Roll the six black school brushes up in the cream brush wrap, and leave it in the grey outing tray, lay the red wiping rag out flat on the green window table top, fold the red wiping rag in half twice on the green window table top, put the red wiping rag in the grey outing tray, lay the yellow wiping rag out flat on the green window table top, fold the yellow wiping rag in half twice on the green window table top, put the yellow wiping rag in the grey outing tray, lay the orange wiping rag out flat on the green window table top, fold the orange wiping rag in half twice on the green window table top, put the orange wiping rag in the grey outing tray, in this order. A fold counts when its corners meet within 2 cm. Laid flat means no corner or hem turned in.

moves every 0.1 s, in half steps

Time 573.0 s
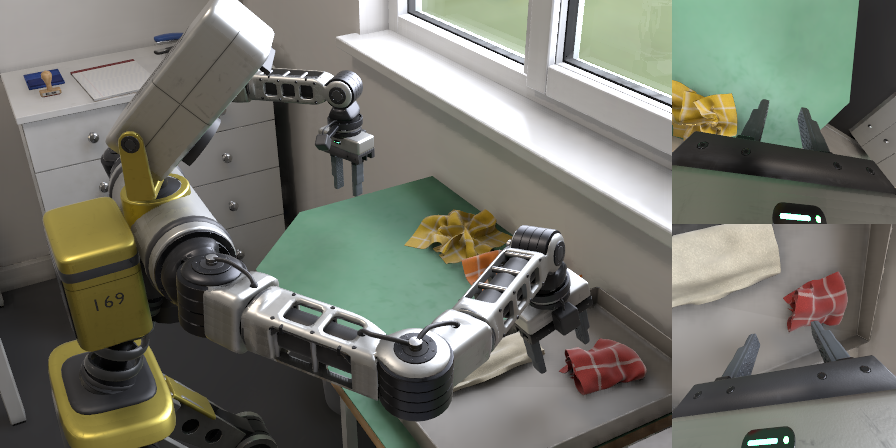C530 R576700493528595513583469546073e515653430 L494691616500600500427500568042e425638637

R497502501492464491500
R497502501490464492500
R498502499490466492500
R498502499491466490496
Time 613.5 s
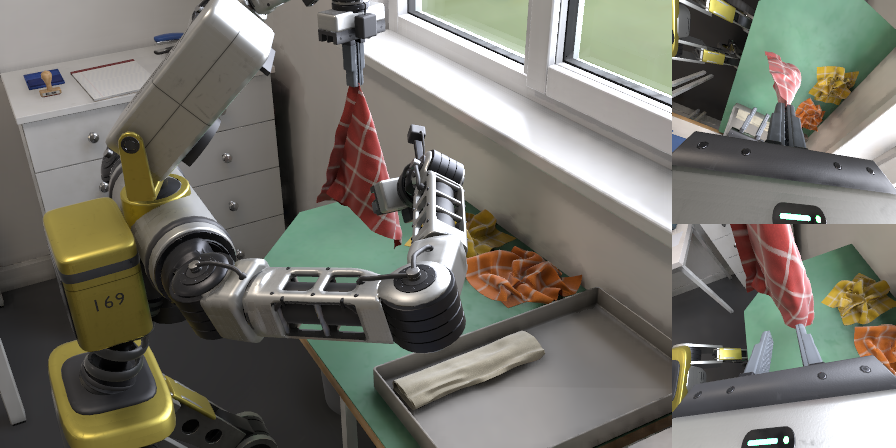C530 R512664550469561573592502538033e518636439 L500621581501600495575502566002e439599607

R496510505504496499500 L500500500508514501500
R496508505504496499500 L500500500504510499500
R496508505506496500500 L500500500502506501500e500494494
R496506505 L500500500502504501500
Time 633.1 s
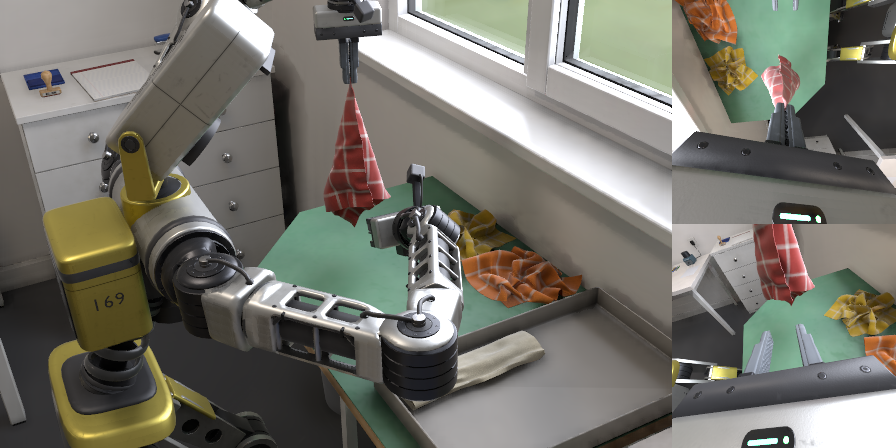C530 R510672551468541585594500535033e517648433 L498621586500600500401500488002e435596606

hold
hold
hold
hold
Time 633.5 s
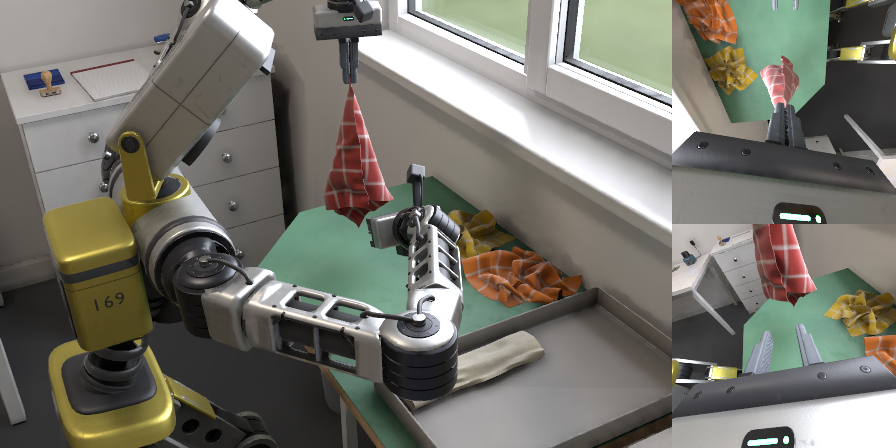C530 R510672551468541585594500535033e517648433 L498621586500600500401500488002e435596606

hold
hold
hold
hold
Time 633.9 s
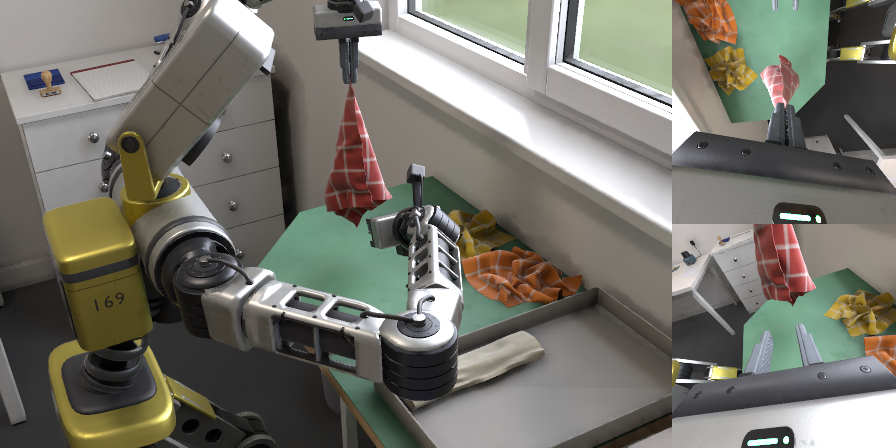C530 R510672551468541585594500535033e517648433 L498621586500600500401500488002e435596606

hold
hold
hold
hold
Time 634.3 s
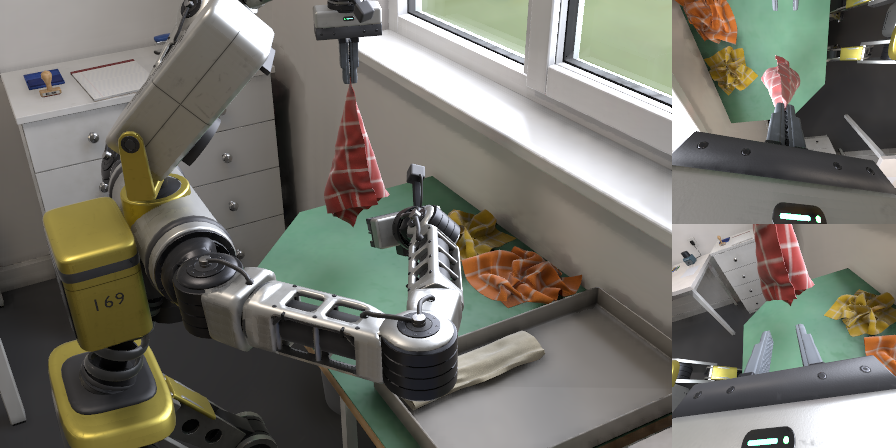C530 R510672551468541585594500535033e517648433 L498621586500600500401500488002e435596606

hold
hold
hold
hold
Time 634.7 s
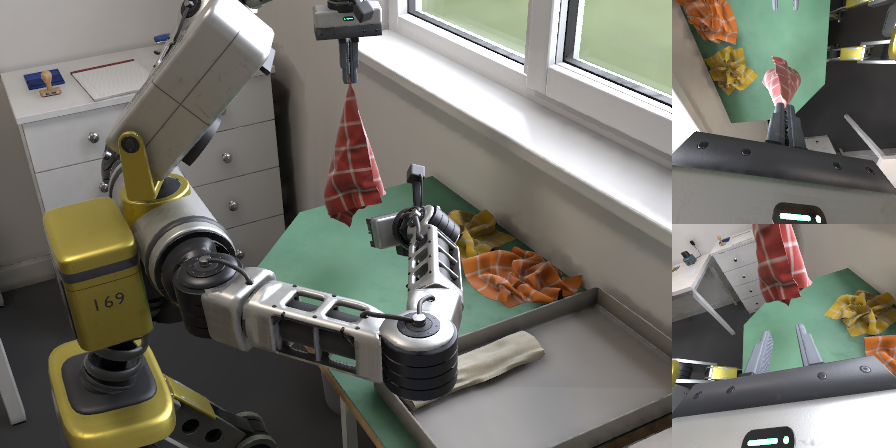C530 R510672551468541585594500535033e517648433 L498621586500600500401500488002e435596606

hold
hold
hold
hold
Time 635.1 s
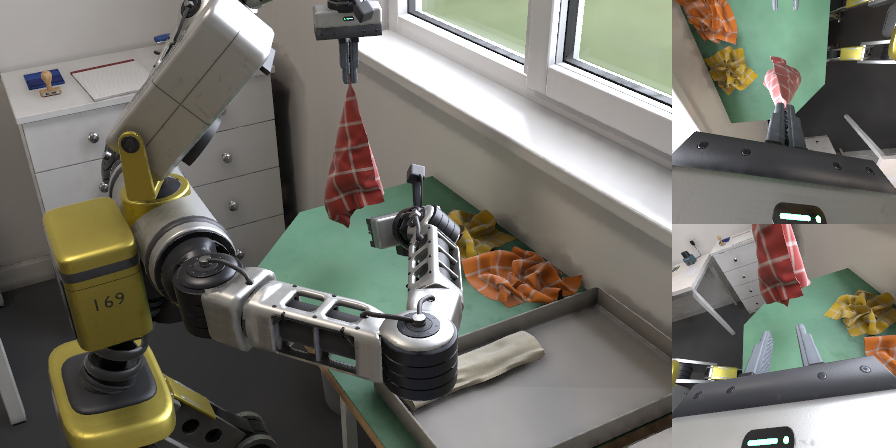C530 R510672551468541585594500535033e517648433 L498621586500600500401500488002e435596606

hold
hold
hold
hold
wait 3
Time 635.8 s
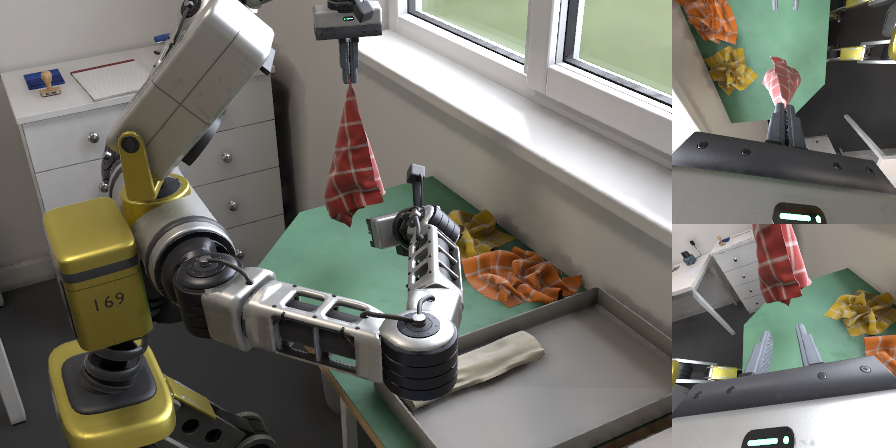C530 R510672551468541585594500535033e517648433 L498621586500600500401500488002e435596606

hold
hold
hold
hold
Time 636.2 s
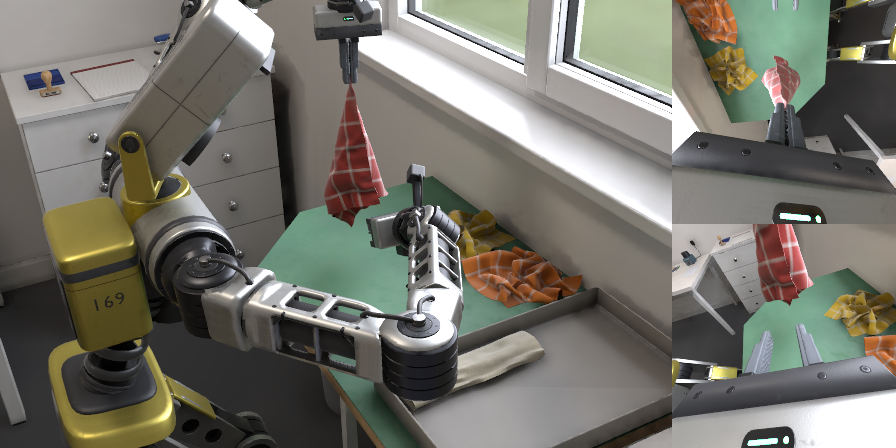C530 R510672551468541585594500535033e517648433 L498621586500600500401500488002e435596606

hold
hold
hold
hold
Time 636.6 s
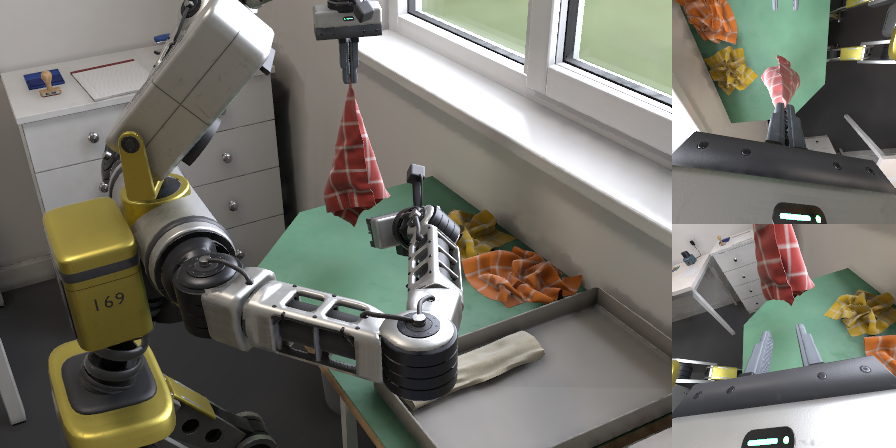C530 R510672551468541585594500535033e517648433 L498621586500600500401500488002e435596606

hold
hold
hold
hold
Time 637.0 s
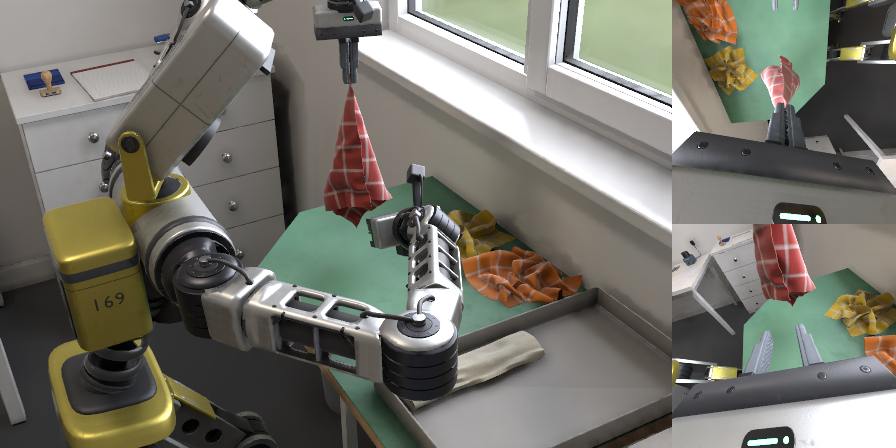C530 R510672551468541585594500535033e517648433 L498621586500600500401500488002e435596606

hold
hold
hold
L500500500500504500500
L500500500500508500500
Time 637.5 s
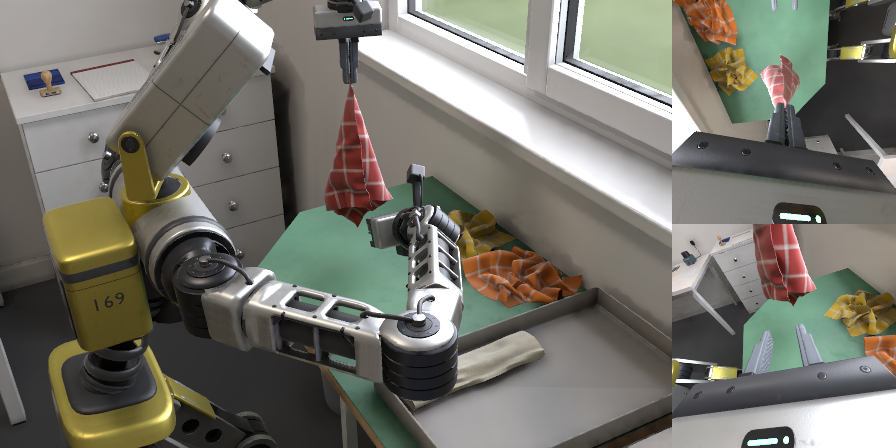C530 R510672551468541585594500535033e517648433 L498621586500600500400500490002e435596606

L501500498500512500500
L501500498500514500500
L501500498500514500500
L499500497500516500500
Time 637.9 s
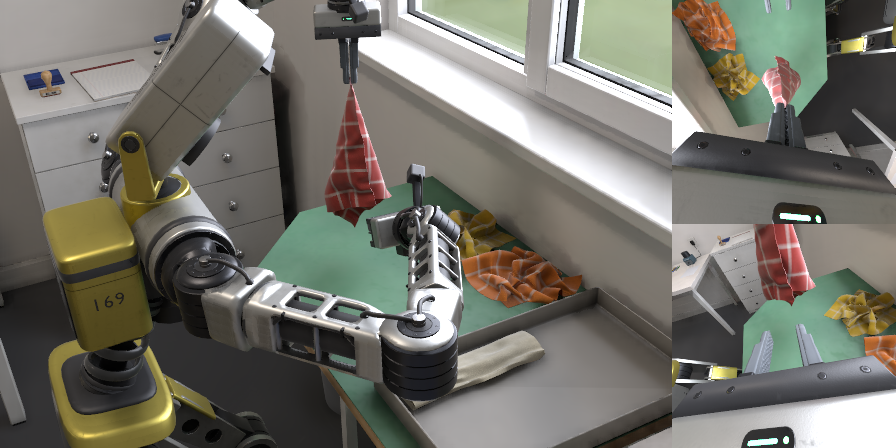C530 R510672551468541585594500535033e517648433 L498621585500600500400500500002e435596606

L499500497499518502500
L499500497499520502500
L501500498500522500500
L501500498500522500500
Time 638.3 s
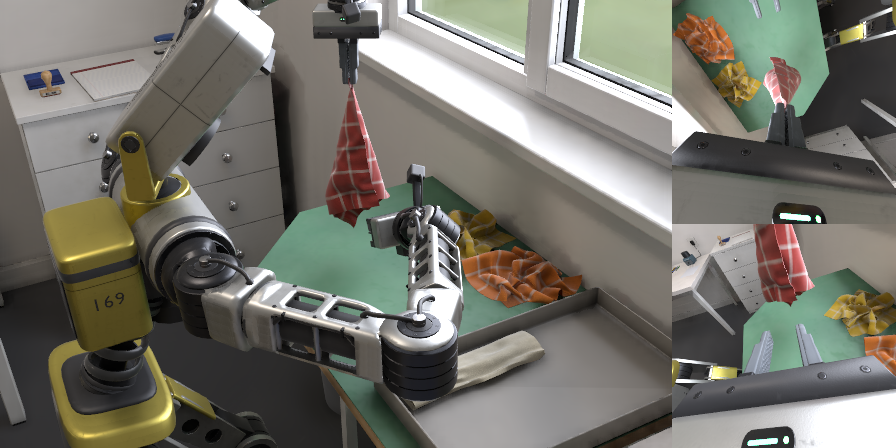C530 R510672551468541585594500535033e517648433 L498621585500600500401500516002e436597607

L499500497500522500500
L499500496500522500500
L501500496500522500500e499498497
L501500498500524500500
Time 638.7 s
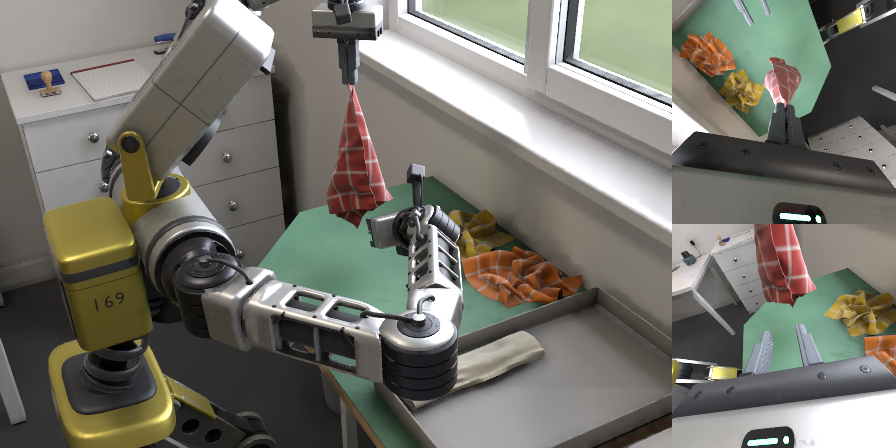C530 R510672551468541585594500535033e517648433 L498621584500600500405500531002e437597607

L499500497500524500500
L499500497500522500500
L501500496500520500500e498496495
L501500496500520500500
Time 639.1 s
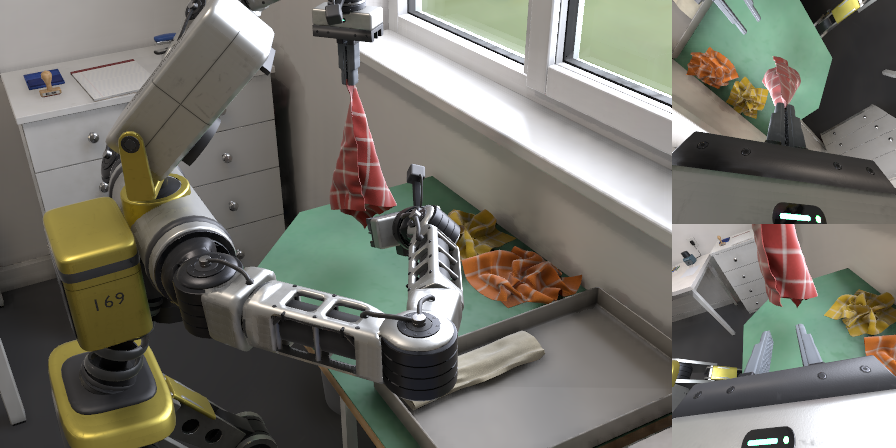C530 R510672551468541585594500535033e517648433 L498621584500600500411500546002e437597607

L499500497500520500500e496494494
L500500500500518500500
L501498498500516500500
L501500498500514500500
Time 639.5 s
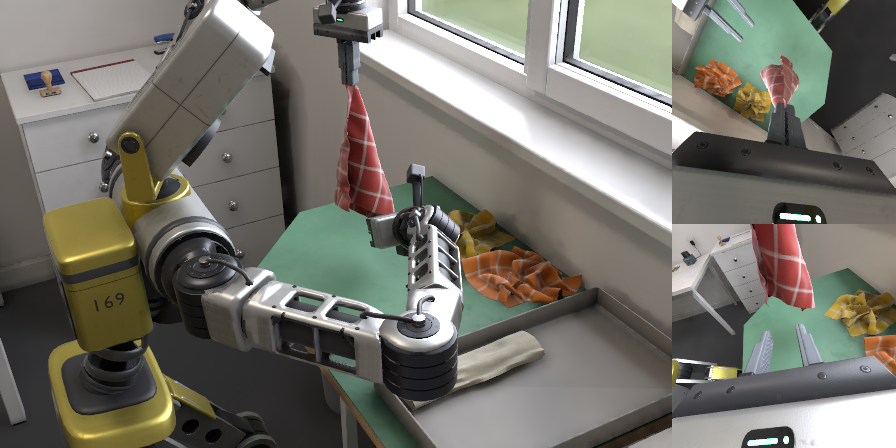C530 R510672551468541585594500535033e517648433 L498621583500600500418500557002e436597606

L499500497500512500500
L498500499500510500500
L500500500
hold
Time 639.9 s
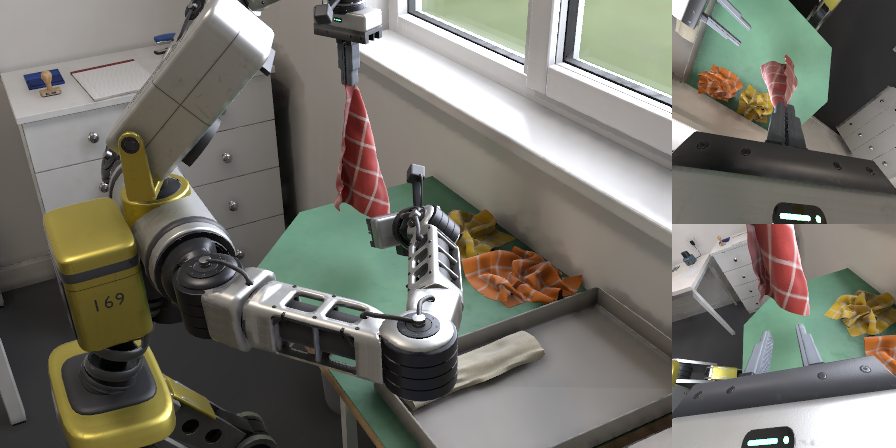C530 R510672551468541585594500535033e517648433 L498621583500600500422500562002e437597606

hold
hold
hold
hold
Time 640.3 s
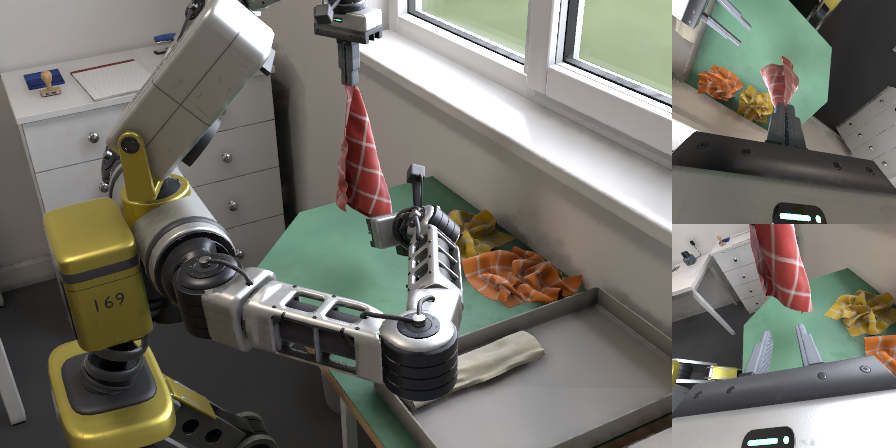C530 R510672551468541585594500535033e517648433 L498621583500600500421500562002e437597606

hold
hold
hold
hold
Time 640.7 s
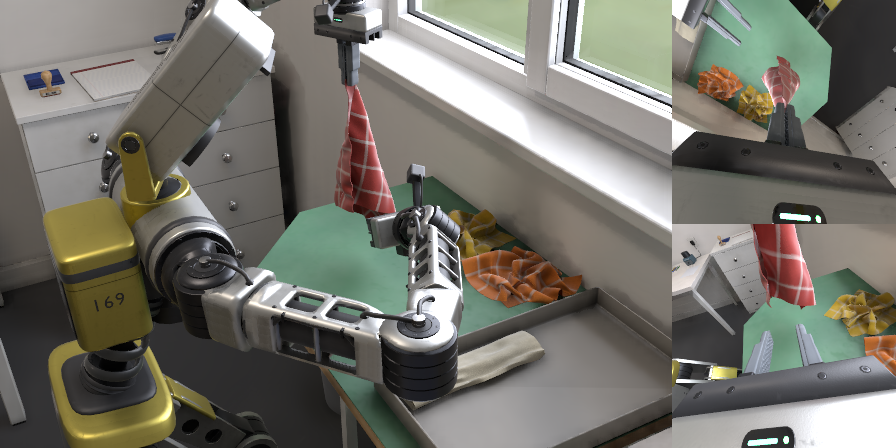C530 R510672551468541585594500535033e517648433 L498621583500600500421500562002e437597606

hold
hold
hold
hold
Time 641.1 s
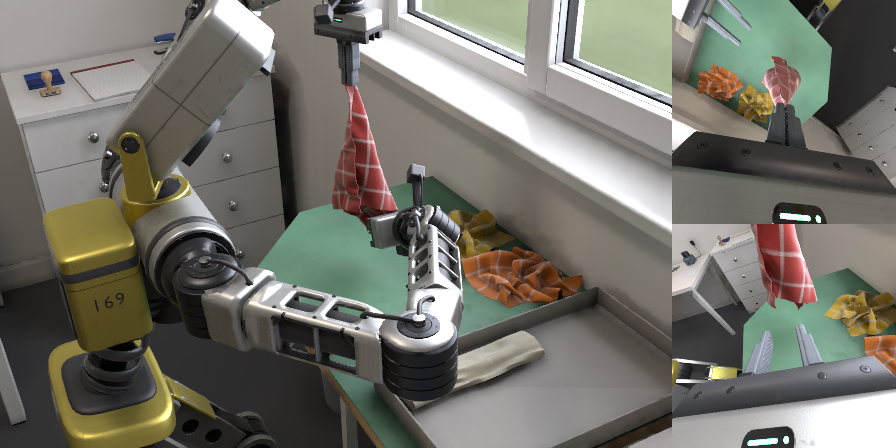C530 R510672551468541585594500535033e517648433 L498621583500600500421500562002e437597606

hold
hold
hold
hold
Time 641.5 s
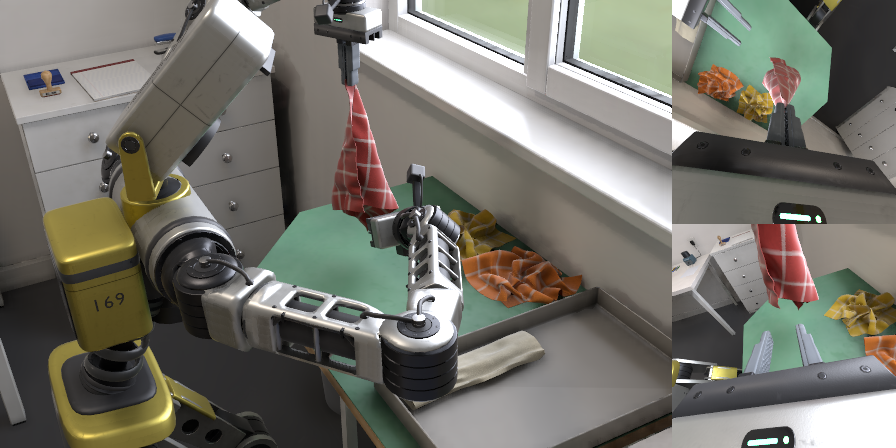C530 R510672551468541585594500535033e517648433 L498621583500600500421500562002e437597606

hold
hold
hold
hold
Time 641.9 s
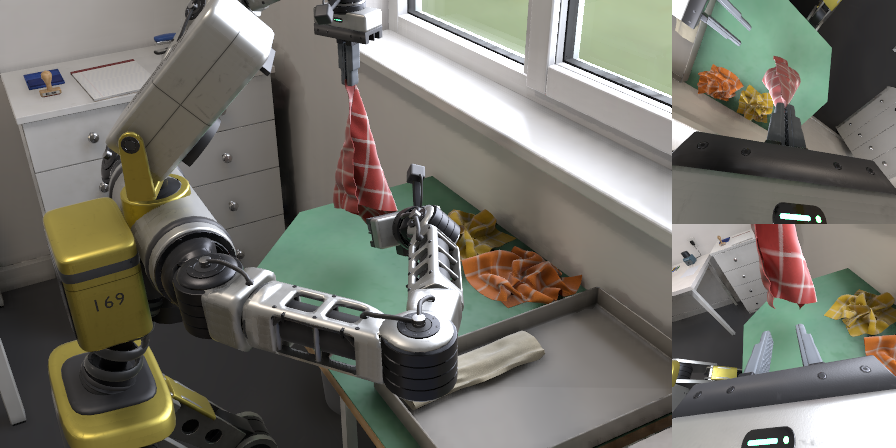C530 R510672551468541585594500535033e517648433 L498621583500600500421500562002e437597606

hold
hold
hold
hold
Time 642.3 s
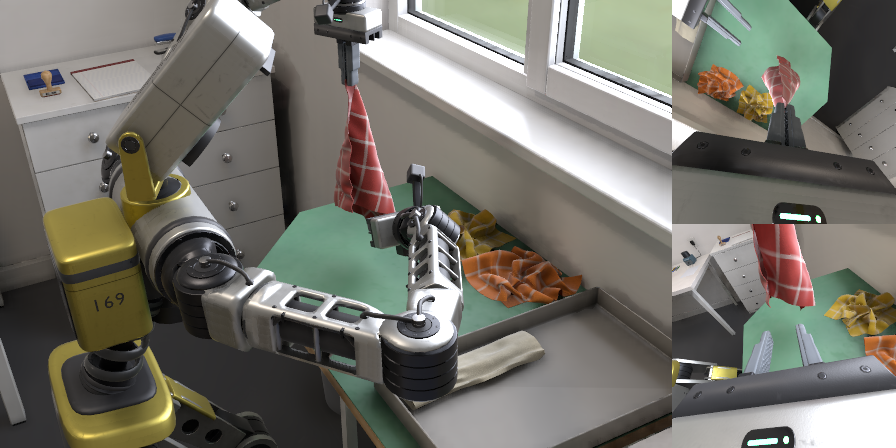C530 R510672551468541585594500535033e517648433 L498621583500600500421500562002e437597606

hold
hold
hold
hold
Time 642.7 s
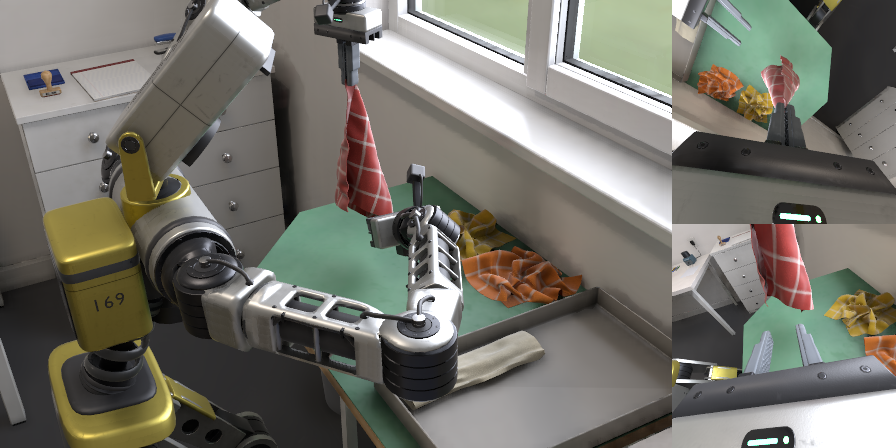C530 R510672551468541585594500535033e517648433 L498621583500600500421500562002e437597606

hold
hold
hold
hold
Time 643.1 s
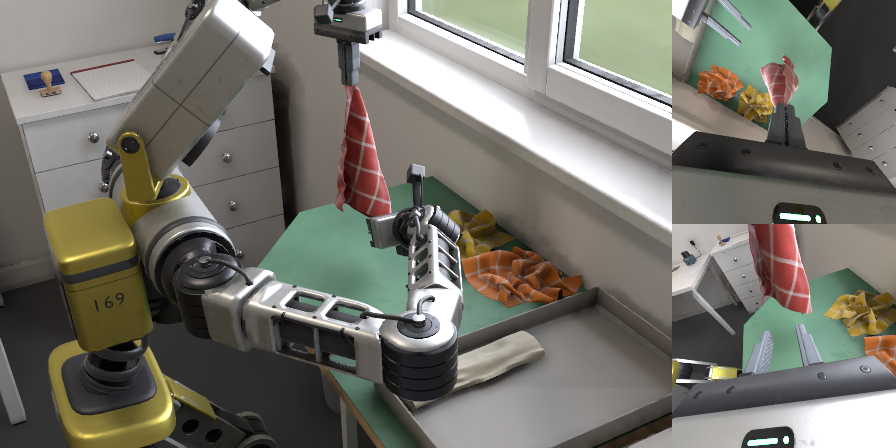C530 R510672551468541585594500535033e517648433 L498621583500600500421500562002e437597606

hold
hold
hold
hold
hold
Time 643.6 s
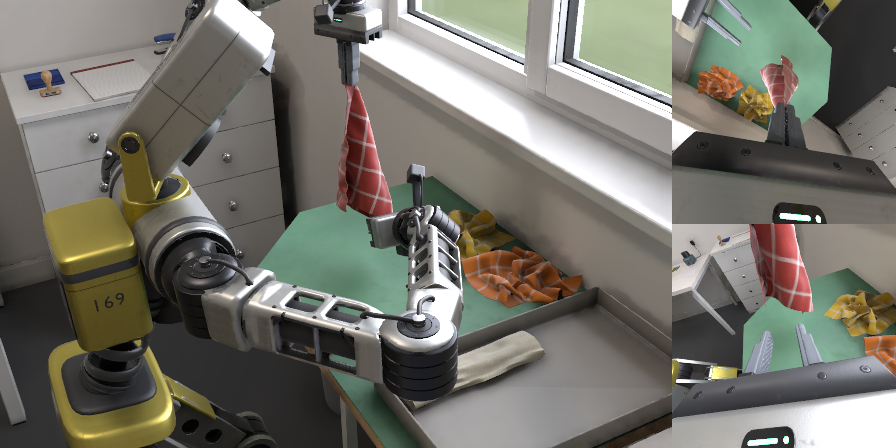C530 R510672551468541585594500535033e517648433 L498621583500600500421500562002e437597606

hold
hold
hold
hold
